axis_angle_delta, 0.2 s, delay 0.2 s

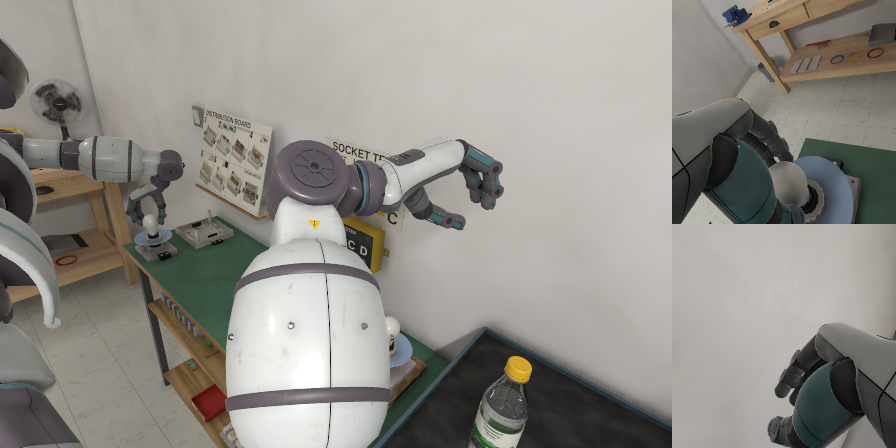R 649 -431 562, 72 -25 -65, 61 -23 76, 25, tips 21 35 153, 30 80 155, 6 81 155. L 454 700 134, 1 0 -100, 79 -61 0, 49, tips 21 -22 154, 34 -91 155, 9 -91 155. Base. Camera 190 -689 772, 57 69 -45, 78 -62 4

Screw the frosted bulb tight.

right position: 0.0 0.0 0.0; gripper: 2.5; thumb: 0.0 -0.1 0.1; index: 0.0 0.0 0.0; middle: 0.0 0.0 0.0
left position: 0.0 0.0 0.0; rotation: -0.06 0.17 -0.98 1.9; gripper: 3.2; thumb: 0.1 -1.4 -0.3; index: -0.1 0.6 -0.2; middle: -0.1 0.6 -0.2
